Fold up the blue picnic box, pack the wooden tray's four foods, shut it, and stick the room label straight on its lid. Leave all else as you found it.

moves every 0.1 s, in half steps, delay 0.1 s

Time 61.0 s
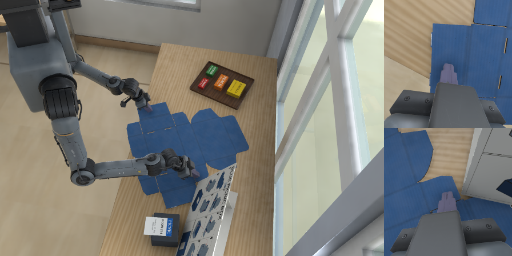C555 R522882443559580505509500400000e402832420 L461883539537593507519500402000e360834576

hold
hold
hold
L503512501
L505512502
L508512504
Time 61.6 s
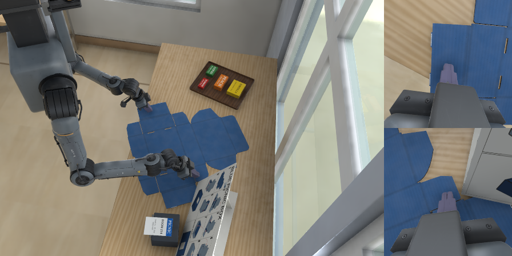C555 R522882443560580505509500400000e402832419 L461883539537593507519500402000e360834576

L510510505500500500500
L512512504
L512512504
L511512507
L511512507
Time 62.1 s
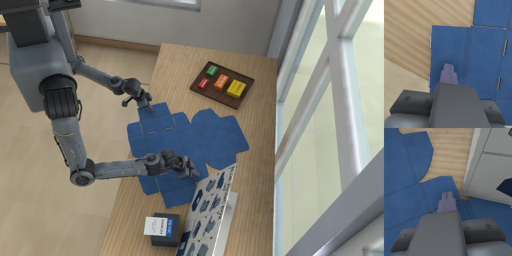C555 R522882443560580505509500400000e402832419 L462883539536593507519500402000e361834574

L511512507
R496534499499500504500 L511512507
L511512507
L512512509
L512512509
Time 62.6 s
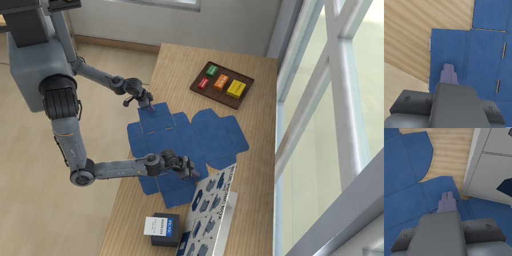C555 R523882443560580505509500400000e402832420 L464883540536593507519500402000e362834573

L512512509
L512512509
L510512509
L507512508
hold
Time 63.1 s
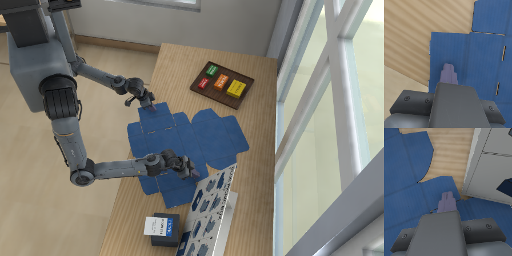C555 R523882443560580505509500400000e402832420 L466883540536593507519500402000e363834572

hold
L496492501500500500500
L486474496499500504500
L462476484497496516500
L440494474495494527500
L428504470494492532500
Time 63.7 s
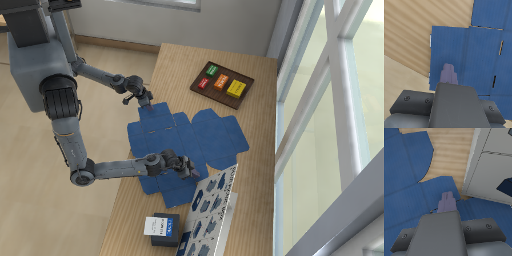C555 R523882443560580505509500400000e402832420 L461879538528596506521500402000e363835572

L426504471492492532500
L427506468492494532500
L432508471492494532500
L456518484495494523500
L482528496
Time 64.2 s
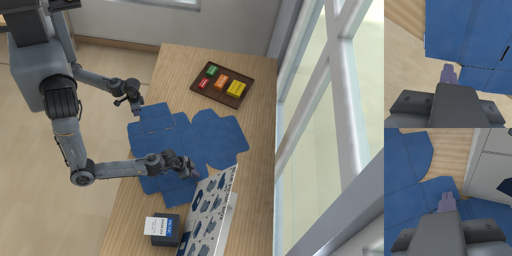C555 R523882443560580505509500400000e402832420 L442882529498600499528500404000e359836562

L498520501
L508508504501500502500
L513500506
L513500508
L511500507
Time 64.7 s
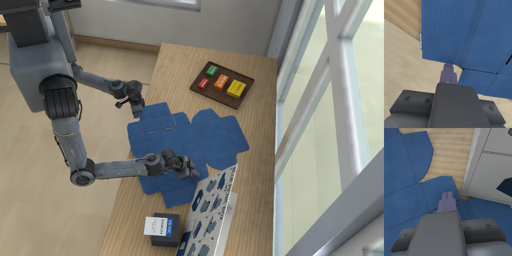C555 R523882443560580505509500400000e402832420 L444885530496600499528501404000e361836560

L511500507
hold
L506500504
hold
L501498504499500498500
hold
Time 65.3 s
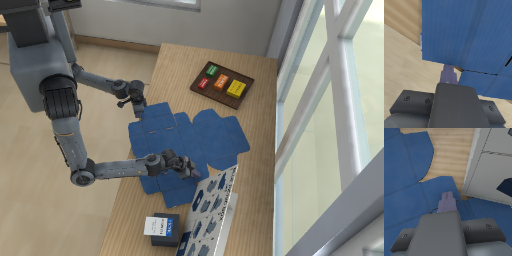C555 R523882443561579505508500400000e402832420 L445885530496600499528501404000e362835560

hold
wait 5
L501500504
L504500505
L504500505
L505500507501502497500
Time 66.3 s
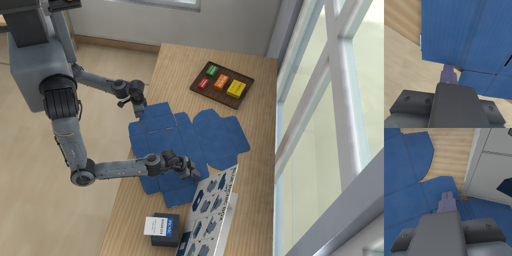C555 R523882443561579505508500400000e402832420 L446885530496600499528500404000e362835559

L505500507
L506500506
L506500506
L506500506
L505498507
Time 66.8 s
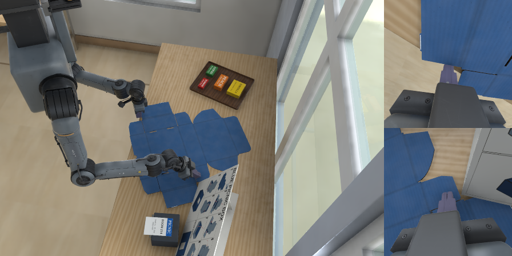C555 R524882443561579505508500400000e402832419 L447885530496600499527500404000e363835559

L505498507499502498500
L506500506
L506500506
L507498508501500497500
hold
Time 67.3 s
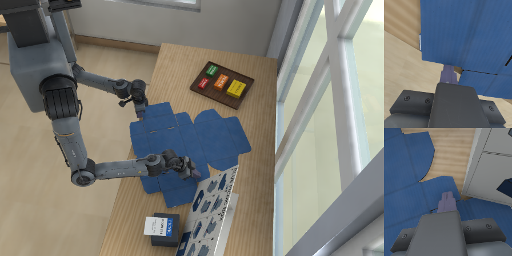C555 R524882443561579505508500400000e402832419 L447885531495600499526500403000e363835559

L505500507
L505500507501500497500
L505500509
L505500509
L505500509501502497500
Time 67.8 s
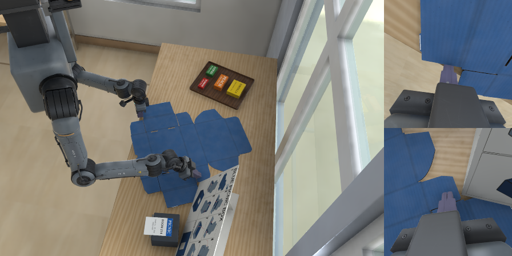C555 R524882443562579505508500400000e403832419 L448885531496600499525500403000e364835558

R480534503 L507500508
L507500508
L507500508
L507500508
hold
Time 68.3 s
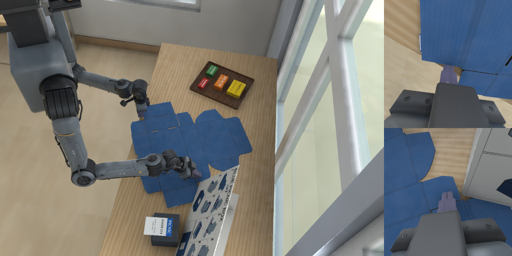C555 R525882443562578505508500400000e403832419 L449885531495600499524500403000e365835558

L505500509
hold
hold
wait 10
L502500506
hold
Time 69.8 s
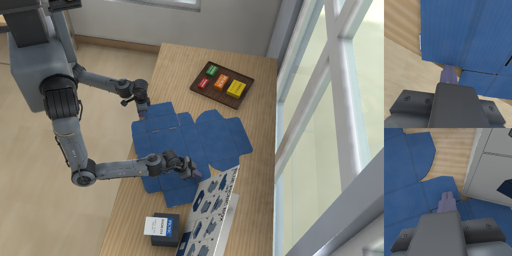C555 R525882442562578505508500400000e403832419 L450885532496600499524500403000e365835558

hold
L503500508
hold
L503500508501502497500
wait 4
L502500506
L505500507
hold
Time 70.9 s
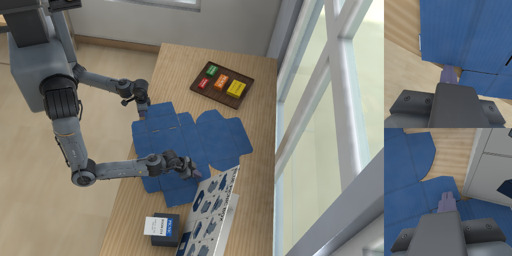C555 R525882442562578505508500400000e403832419 L450885532495600499523500403000e366835558

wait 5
L504500505
hold
L505500507
hold
hold
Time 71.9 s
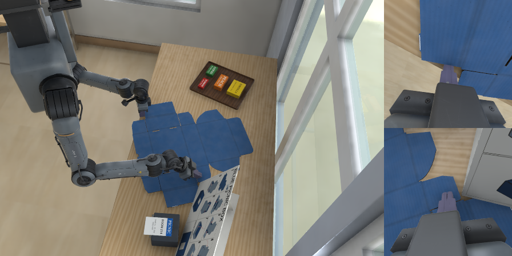C555 R525882442562578505508500400000e403832419 L451885532495600499523500403000e366835558

hold
hold
hold
L504500505
hold
hold
hold
L504500505
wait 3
L504500505
L504500505499502498500
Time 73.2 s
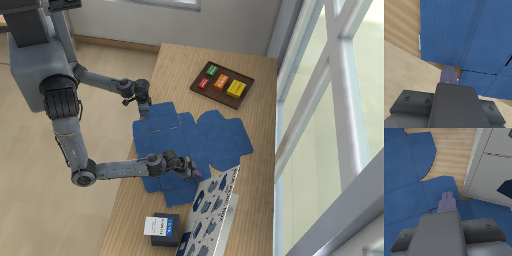C555 R525882442562578505508500400000e403832419 L451885532495600499523501403000e367835558

hold
hold
L504500505501500496500
hold
hold
hold
L504500505
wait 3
L504500505
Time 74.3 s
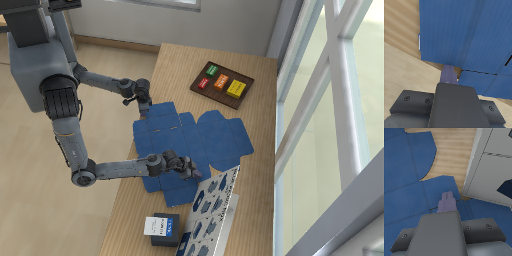C555 R525882442562578505508500400000e403832419 L452885533495600499522500403000e367835557

hold
hold
L505500507
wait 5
L504500505
hold
L505500507
hold
hold
hold
hold
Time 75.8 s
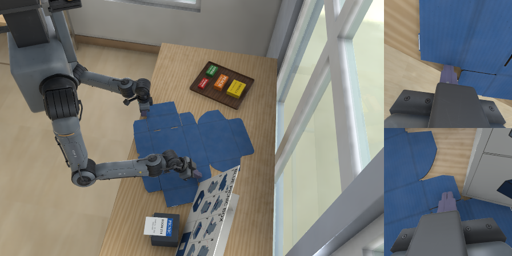C555 R525882442562578505508500400000e403832419 L453885533495600499522500402000e368835557

hold
L505500507501502497500
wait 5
L505500507
hold
hold
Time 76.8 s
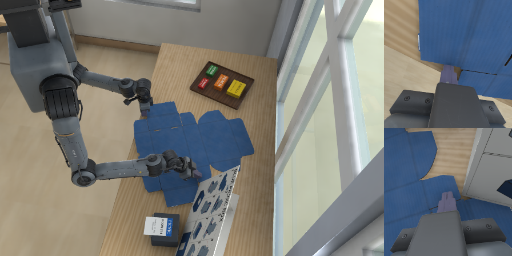C555 R525882442562578505508500400000e403832419 L453885533495600499521500402000e368835557

hold
L505500507
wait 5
L504500505
hold
L505500507
hold
hold
hold
hold
L505500507
hold
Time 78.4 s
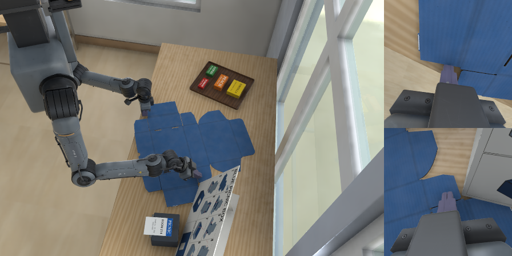C555 R525882442562578505508500400000e403832419 L454885533495600499521500402000e369835557

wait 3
L505500507
hold
L505500507501502496500
hold
hold
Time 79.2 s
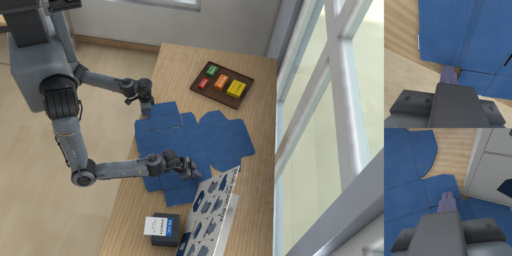C555 R525882442562578505508499400000e403832419 L455885533496600499520500402000e369835557

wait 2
L502500506
L502500506
L502500506
L502500506
L502500506
L502500506
hold
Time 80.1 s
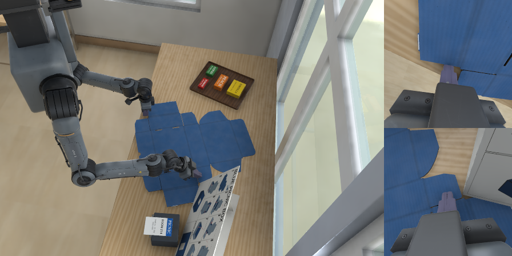C555 R525882443562578505509500400000e403832419 L455885534496600499520500402000e370835557

L502500506
L502500506
hold
L502500506
hold
L502500506
hold
L502500506
hold
L502500506
hold
L502500506
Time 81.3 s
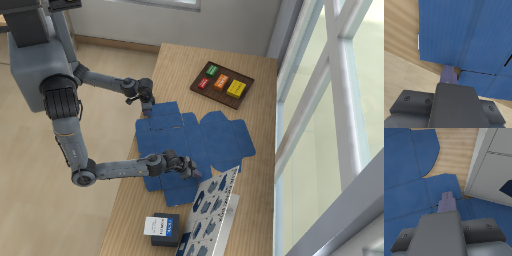C555 R525882443562578505509500400000e403832419 L456885534496600499520500402000e370835557

L502500506501502497500
hold
hold
L502500506
hold
hold
L502500506
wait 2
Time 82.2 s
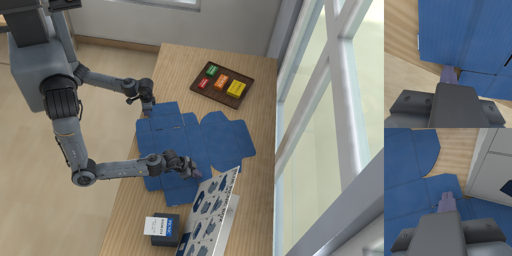C555 R525882443562578505509500400000e403832419 L456885534496600499519500402000e371835557

hold
L502500506
hold
hold
hold
L502500506
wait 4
L502500506
hold
hold
hold
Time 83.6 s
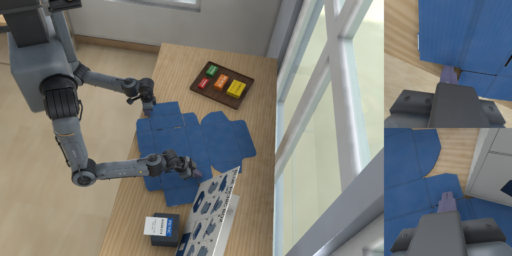C555 R525882443562578505509500400000e403832419 L457885534496600499519500402000e371834556

L502500506
hold
L502500506499502498500
hold
L502500506501500497500
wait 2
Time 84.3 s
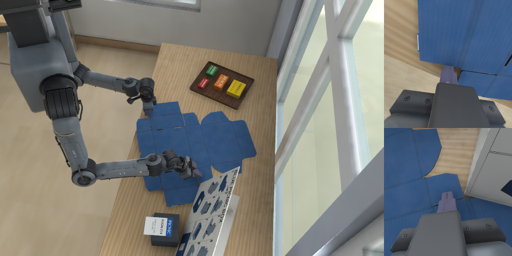C555 R525882443562578505509500400000e403832419 L457885534495600499518500402000e372834556

L502500506
hold
hold
L502500506
hold
hold
L503500508
hold
hold
L503500508501500497500
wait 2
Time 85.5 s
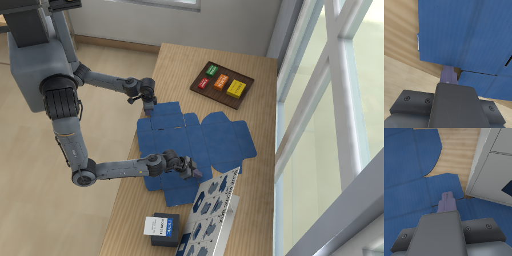C555 R526882443562578505509500400000e403832419 L458885534495600499518500402000e372834556

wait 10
L500500506
hold
hold
L502500506
hold
hold
hold
hold
L502500506
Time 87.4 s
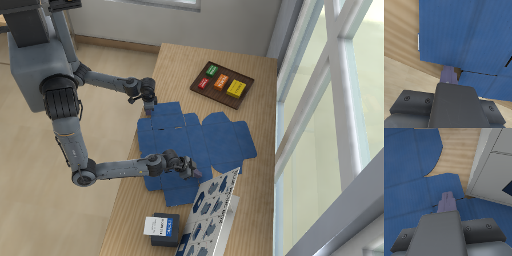C555 R525882443562578505509500400000e403832419 L459885535495600499518500402000e373834556

hold
hold
L502500506501502497500
hold
L502500506
hold
L502500506
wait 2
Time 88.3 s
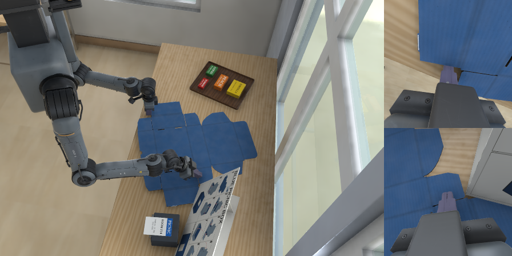C555 R526882443563578505509500400000e403832419 L459885535495600499517500401000e373834556

L502500506
hold
hold
L502500506
hold
hold
L502500506
hold
hold
L502500506
hold
L503500508
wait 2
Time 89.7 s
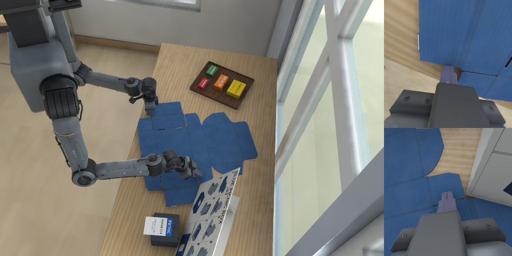C555 R526882443563578505509500400000e403832419 L460885535495600499516500401000e374834556

hold
L500500506501500497500
L502500506
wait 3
L502500506
hold
hold
L503500508
hold
hold
L502500506501500497500
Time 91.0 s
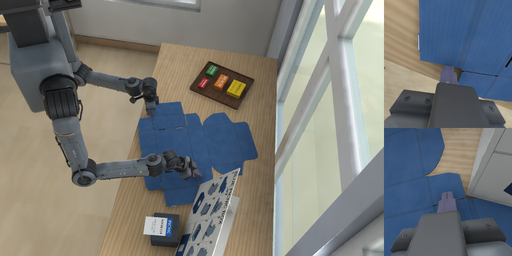C555 R526882443563578505509500400000e403832419 L461885535495600499516500401000e374834556

hold
L502500506
hold
hold
L503500508
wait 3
L502500506501500497500
hold
L502500506
hold
L503500508
hold
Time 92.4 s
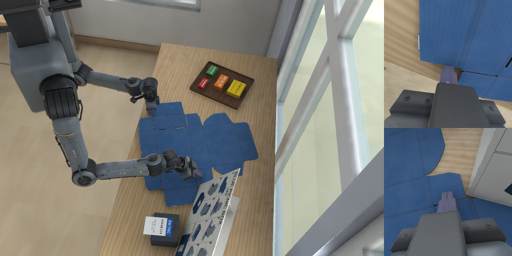C555 R526882443563578505509500400000e403832419 L461885535495600500515500401000e375834556

hold
hold
hold
L500500506499500498500
hold
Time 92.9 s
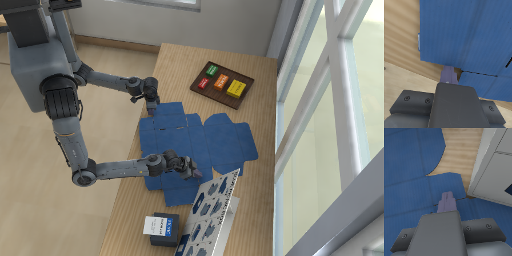C555 R526882443563578505509500400000e403832419 L462885536495600500515500401000e375834556

L500500506501500497500
hold
hold
L499500504
hold
L500500506
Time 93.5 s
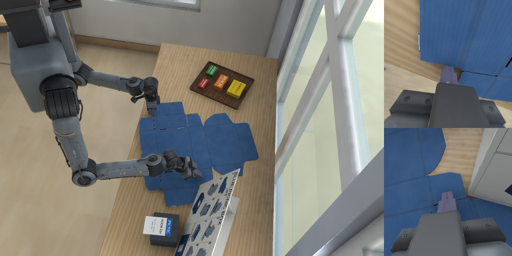C555 R526882443563578505509500400000e403832419 L462885536495600499515500401000e375833555

hold
hold
L499500504
hold
L502500506501502497500
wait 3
